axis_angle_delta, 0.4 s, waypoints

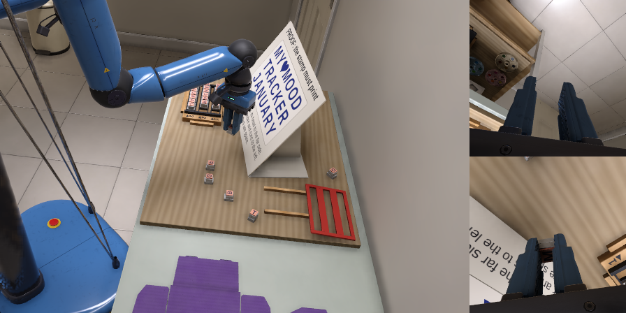R 437 -359 97, 0 -1 -100, -24 97 -1, 17. L 298 140 127, 25 -6 -97, 23 97 0, 28. Base. Camera -299 -960 839, 59 46 -67, 69 -71 12

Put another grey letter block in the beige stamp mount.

right position: 4.8 9.3 -0.2; rotation: 0.03 -0.01 1.00 22.1; gripper: 0.0
left position: 0.0 0.0 0.0
base: 0.0 0.0 0.0
